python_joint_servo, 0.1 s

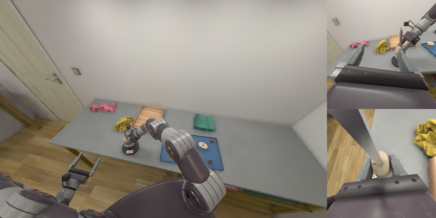R joints -17 62 39 44 84 39 50, 562 107 123, 20 71 -67, 96 -27 1, 51. L joints 54 54 24 116 -79 -89 145, 413 301 266, 90 -43 -7, -43 -83 -35, 94. Torso joints 819. Base. Head -18 43. Camera 21 -25 920, 69 -23 -69, -31 -95 0
right.servo_j([-0.289, 1.077, 0.683, 0.762, 1.472, 0.682, 0.877])
right.gripper.move(0.051)
left.servo_j([0.946, 0.944, 0.420, 2.032, -1.380, -1.547, 2.526])
left.gripper.move(0.094)
torso.move(0.819)
base.move(0.000, 0.000, 0.000)
head.move(-0.318, 0.759)

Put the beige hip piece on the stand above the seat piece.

right.servo_j([-0.291, 1.125, 0.670, 0.734, 1.476, 0.680, 0.874])
right.gripper.move(0.035)
left.servo_j([0.947, 0.945, 0.420, 2.031, -1.382, -1.548, 2.527])
